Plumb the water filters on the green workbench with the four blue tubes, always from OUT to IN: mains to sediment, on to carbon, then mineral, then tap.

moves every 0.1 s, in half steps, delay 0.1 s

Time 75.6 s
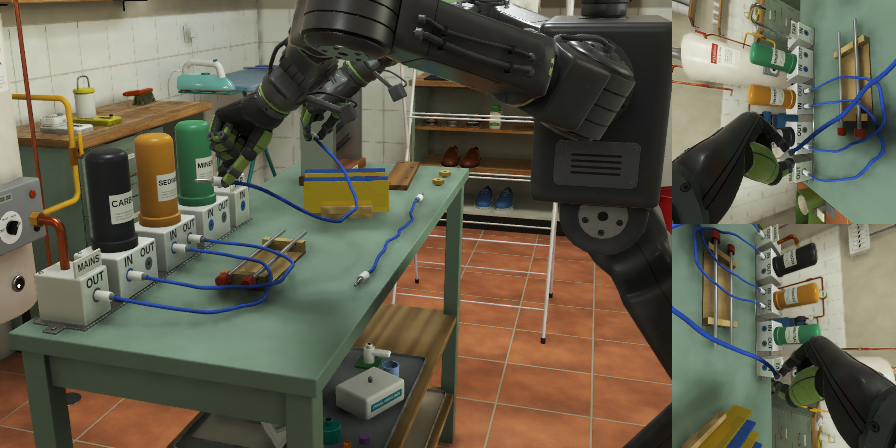C518 R488572613476583551411502455002t516535624i516560626m507545562r490543556l478542551e575518652 L456571528450583475545500411002t514465624i516440624m507455563r490457556l478458550e504509445

hold
hold
R498500498500492500500 L500500502500508500500
R496498489500482500500 L502498502500518500500
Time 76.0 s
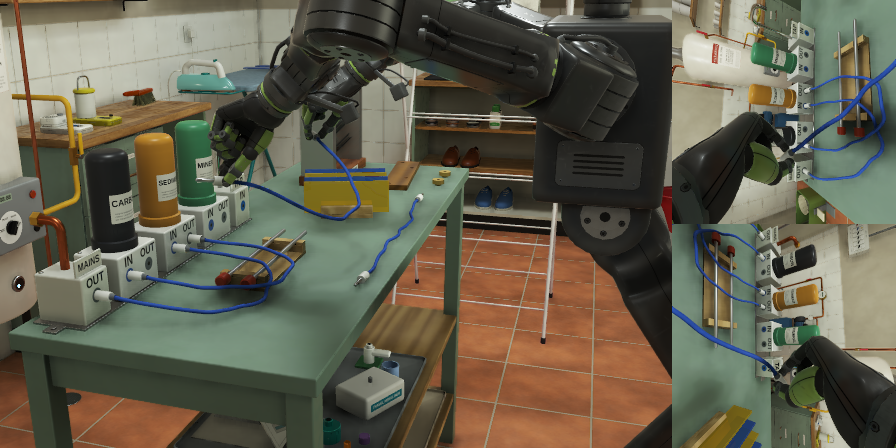C518 R488572613476582551411501455002t516535624i516560626m507545562r490543556l478542551e575518652 L456571527450583475545500411002t514465624i516440624m507455563r490457556l478458550e504509445

R488496476500472500500 L502496502500528502500
R480496462504466503500 L499494506499534506500
R476498455509466508500t501511497i502489497 L498498510498534512500t502492498i501507498
R474500455512468512500t501513496i502487496 L498500510497532516500t502490497i501509497
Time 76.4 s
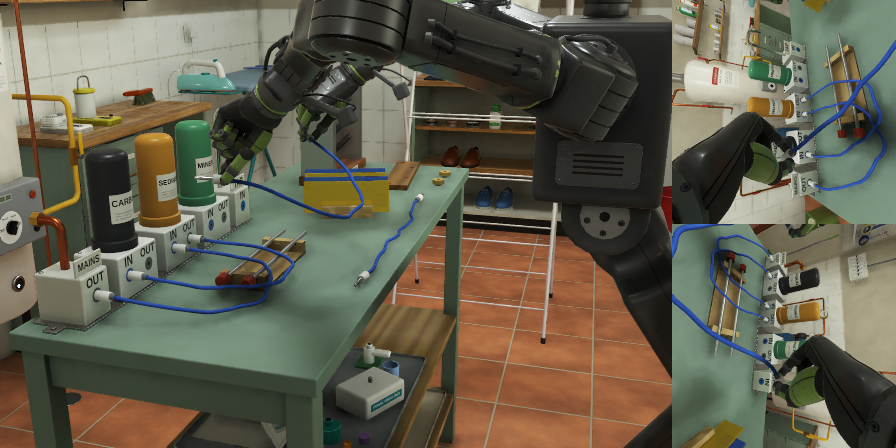C518 R485572608466582547421502439002t516535624i516560626m507545562r490543556l478542551e575518652 L456570529445582485527500404002t514465624i516440624m507455563r490457556l478458550e506511442

R475500457514468515500t501515495i502485495 L500500510496532520500t502492498i501507498
R477500457513470517500t502517494i503483494 L500500510498530522500t502494498i501506498
R479500460511470518500t502518493i503481493e481504491 L500500510500530522500
R477502459511468518500t502516494i503483494e481506491 L498502510502530521500
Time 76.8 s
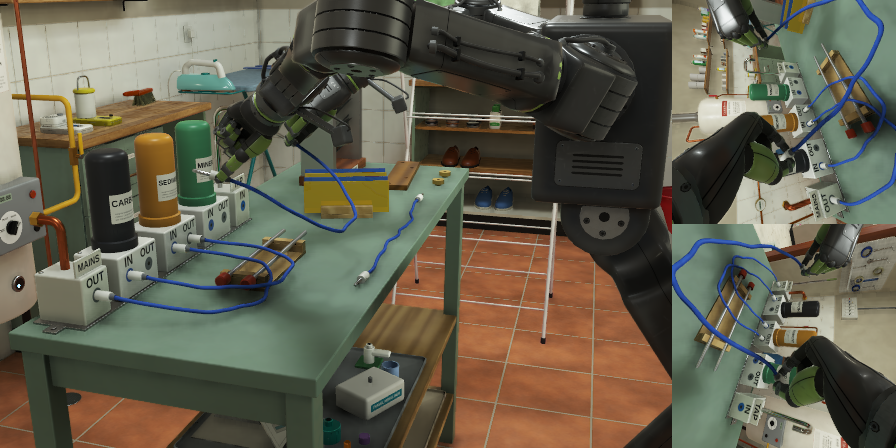C518 R478572598447573544438502422002t516536624i516559626m507545562r490543556l478542551e570520650 L455570532431573498504500400002t515465624i516440624m507455563r490457556l478458550e506513439

R472516464508466514500t501514495i502485495 L492516511503532515500
R468538472504466509500t501509497i502490497 L484538511502534511500
R461562489500472502500t501510497i502489496 L472564511502530502500
R457586504497478495500t501509497i502490497 L463586514499522494500
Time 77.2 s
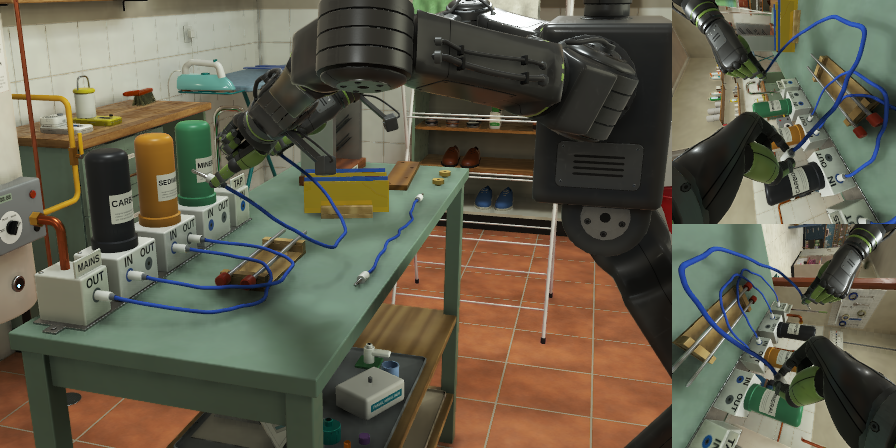C518 R471576590431564532459502409002t515536624i515560626m507545562r490543556l478542551e565522648 L452574535424563516479501402002t516466623i516440624m507455563r490457556l478458550e506517437

R455596514494488489500t501511497i502489497 L457594515496512487500
R457590513493496482500t501513496i502487496 L457586515495504483500t500493498i501507498
R468570508493500482500t502515495i502485494 L465566512495500483500t500491497i501509497e473486595
R477542506495502485500t502516494i502483493 L476542508497500485500t500493498i501507498e481500570
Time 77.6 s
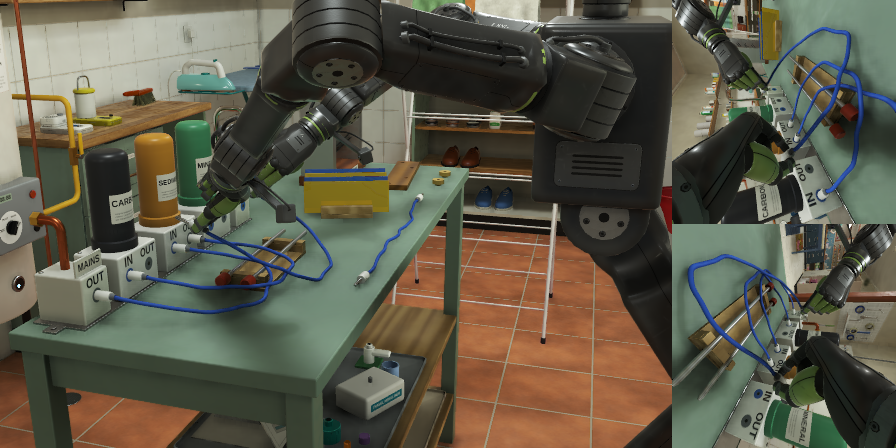C518 R461597591434571523469501405002t515536624i516560626m507545562r490543556l478542551e555524640 L443595538433570523469501405002t516466623i516440624m507455563r490457556l478458550e499515454

R481532507495502485500t502514495i502485495e445458423 L483534505497500485500t500494499e485516550
R481530507494500487500t501513496i502488496e458492442 L483534505495500485500i501506498e486526544
R482536507495500485500t501509497i501491497e466522461 L481534507495498485500e488530543
R478536508495500483500e471534468 L478532510495498485500t501493498e488536547
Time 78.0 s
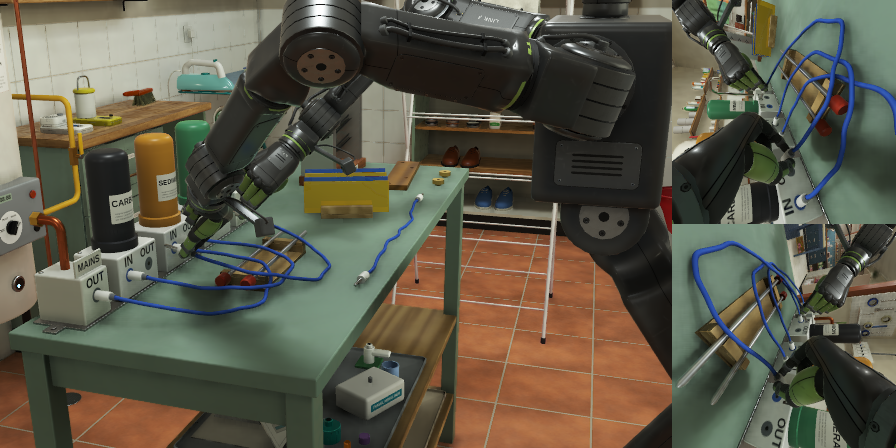C518 R455606593442579520469501405002t515536624i516560626m507545562r490543556l478542551e544517627 L438605540441578520468501405003t515466624i516441624m507455563r490457556l478458550e496518466

R482528509497502485500e476534475 L482524509496500489500e491532537
R495514505 L493510505e494518521
Le499506506
L504496499500500500500
